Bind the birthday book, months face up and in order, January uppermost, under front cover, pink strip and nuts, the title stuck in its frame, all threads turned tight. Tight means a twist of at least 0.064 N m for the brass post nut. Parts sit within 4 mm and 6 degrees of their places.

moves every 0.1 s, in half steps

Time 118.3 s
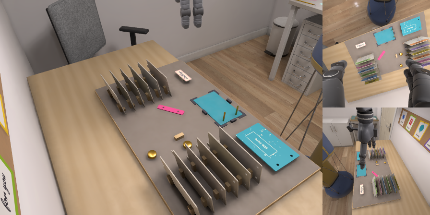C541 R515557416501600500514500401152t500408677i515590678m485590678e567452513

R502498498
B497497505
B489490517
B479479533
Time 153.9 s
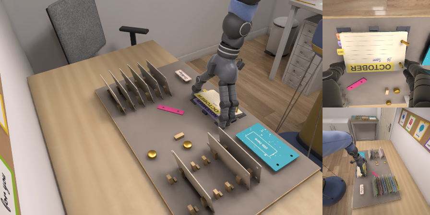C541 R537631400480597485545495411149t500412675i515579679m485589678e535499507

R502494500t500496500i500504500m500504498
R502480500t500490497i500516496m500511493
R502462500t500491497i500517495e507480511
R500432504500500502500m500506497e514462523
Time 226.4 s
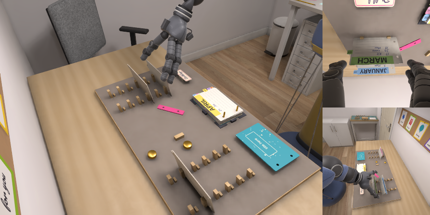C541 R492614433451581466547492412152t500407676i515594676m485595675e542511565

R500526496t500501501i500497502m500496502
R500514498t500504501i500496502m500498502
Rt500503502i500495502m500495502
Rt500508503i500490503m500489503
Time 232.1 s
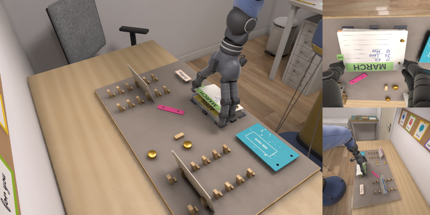C541 R537627399478597490545501411146t500410675i515573679m485585680e536497504

R502512498
R502510498
R502506500
hold
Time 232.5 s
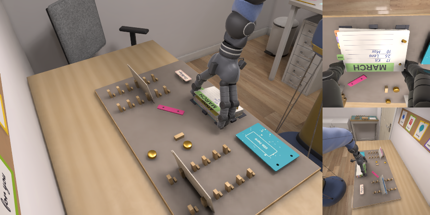C541 R537629399478597489545500411147t500410675i515574679m485585680e535499503

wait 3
Rt500501500i500497500
R504496500t500501500i500500501
Rt500498500i500501500m500502500
Rt500497500i500503500m500503499
R502496498t500496500i500503500m500504498
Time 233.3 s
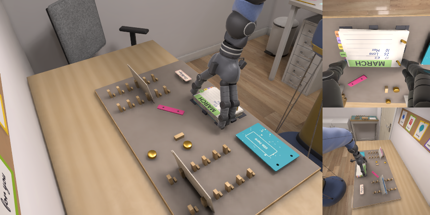C541 R537629399478597489545501411152t500407675i515576679m485587679e535499503

R502492498t500494499i500513500m500509495
R502476498t500489495i500523494m500518490
R504456498500500502500t500488493i500523491m500519488
R509426487498500506500t500492494m500512492e518458503
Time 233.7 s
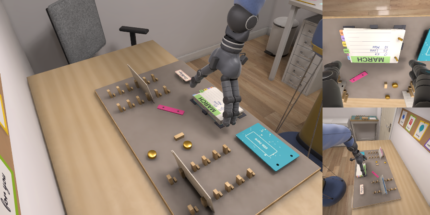C541 R537623399477597489545501411152t500396669i515600673m485604669e536497504

R518408471495500512500i500508495m500503498e525444492
R528410446488502521500t500499499m500499501e529444464
R532432424484502529500e529456438
R519452403484500529500e524472420
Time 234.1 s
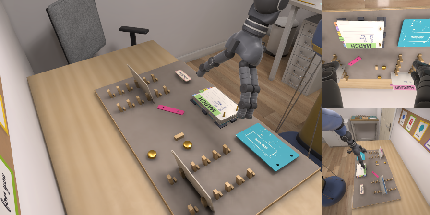C541 R541607386462591481544500410152t500393667i515605670m485605669e542485497

R498468396484500523500e518490419
R474486396487500515500e505512432
R456502398487498507500e496530446
R445508400488498505500
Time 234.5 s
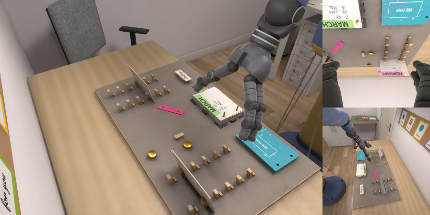C541 R534605364455585473545496411152t500394667i515605669m485605669e545485482

R443510401490498503500
R445510400490498503500e492544453
R445510402488498503500e494544453
R445508404488498503500e496544452
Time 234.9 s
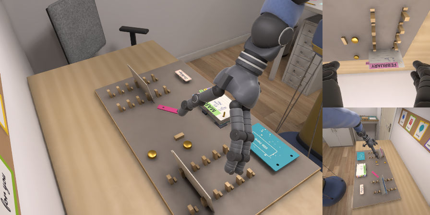C541 R523607343454582467546491411152t500394667i515605669m485605669e544492470

R447510410490498503500e498544454
R459508429492498503500e499536462
R473506454494498504500
R488498477
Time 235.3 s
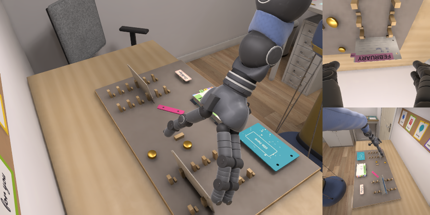C541 R515609330453580463546487412152t500394667i515605669m485605669e545498462

R496498494
hold
R502500500
hold
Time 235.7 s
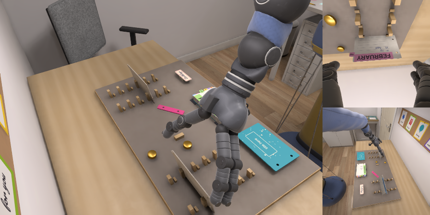C541 R515609329453580463547487413152t500394667i515605669m485605669e545499462

hold
hold
R500514498t500504503i500495504m500496503
R498530496500500498500t500511507i500494504m500489507
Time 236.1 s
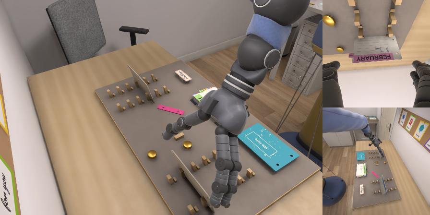C541 R515610329453580463547487413152t500394668i515604670m485604670e544500461

R498540496i500493504
R498538496500500498500t500505503i500493504m500495503
R500536496t500502501i500494503m500497502e495526490
R500528496t500499499i500499500m500501500
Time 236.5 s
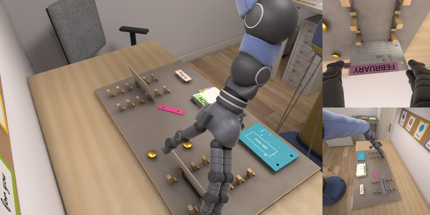C541 R514620328454581463547486413152t500404674i515595675m485595676e543506460

R502512496t500506503i500495502m500494503
R502504498t500499500i500500501m500499501
R502498500t500507503i500493503m500493503
Rt500513505i500489504m500489504
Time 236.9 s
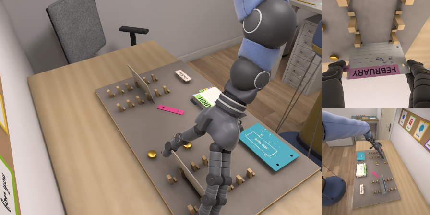C541 R513621328454581463546486413152t500407676i515591677m485590678e543507459

Rt500497499i500497500m500502499
Rt500501501i500494502
Rt500496497i500492502
Rt500492495
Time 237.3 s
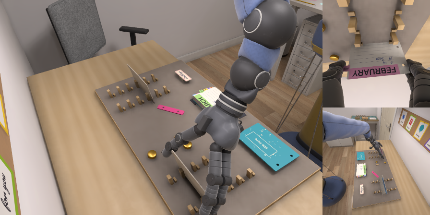C541 R514621328454581463546486413152t500405674i515587678m485593677e543507459

hold
Rt500493495i500495501
Rt500503501i500496501
Rt500507504i500496501
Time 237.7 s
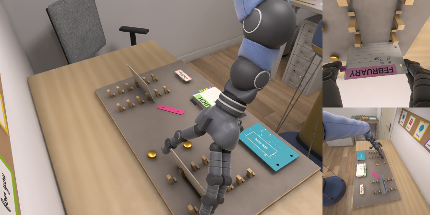C541 R513621328454581463547486413152t500400671i515581679m485594676e543507459

Rt500510505i500496501
Rt500509504i500495501
hold
Rt500507503i500493501
Rt500506503
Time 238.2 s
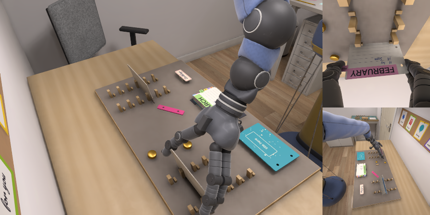C541 R513621328454581463546487412152t500404673i515582679m485594676e543507459

hold
R502492498i500493502
R500484496
R496462496
R494440496e505476508
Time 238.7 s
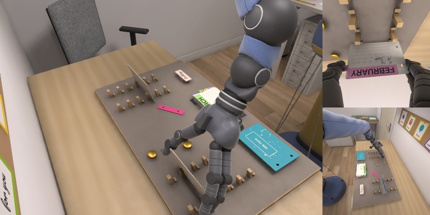C541 R513618328454581463546487412152t500405674i515582678m485594676e543505459

R494424498e509464511
R498420504e509462515
R512434533e501464536
R529454564e491468560
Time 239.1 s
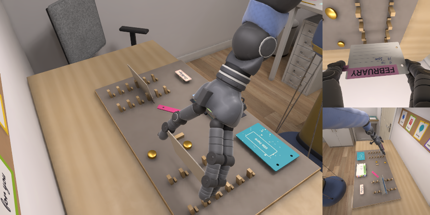C541 R512603330454581463547486413152t500405674i515582678m485594676e545496464

R541476587e486474573
R549490594500500498500e486480575
R553498596e486486575
R555500596e488488573
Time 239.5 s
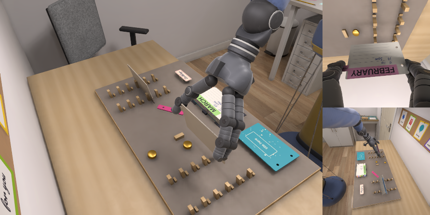C541 R521600349454580462547486413152t500405674i515582678m485594676e542490480

R553500596e491488571
R553500596e493490572
R553500596504500498500e495490568
R553502596e497492566
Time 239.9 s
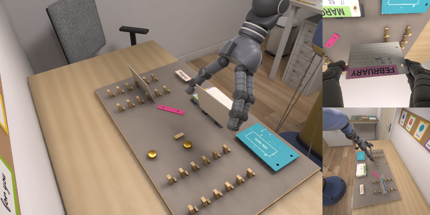C541 R532600369454581462547486413152t500405674i515582678m485594676e541487496

R551504596506502496500e502488558
R553504596508504497500e502488554
R553504596508504497500e504486556
R553506596508504495500e504490556
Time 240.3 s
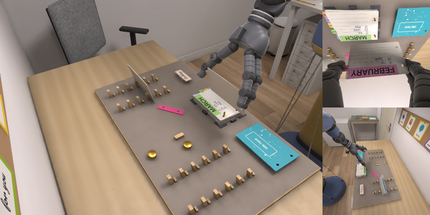C541 R542601390455583466545488412152t500405674i515582678m485594676e542483508

R549512594508504495500e504492552
R544522586509502493500
R522546552511502489500
R495562512511502487500
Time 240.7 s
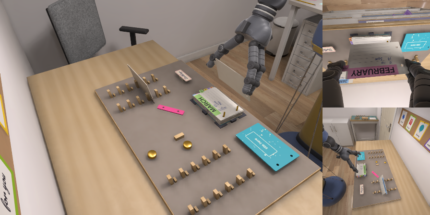C541 R550606407459586471543491410152t500405674i515582678m485594676e542484517

R466560477511500483500e475550488
R445546464512500479500e479544492
R446544470512500477500
R459550481512500479500
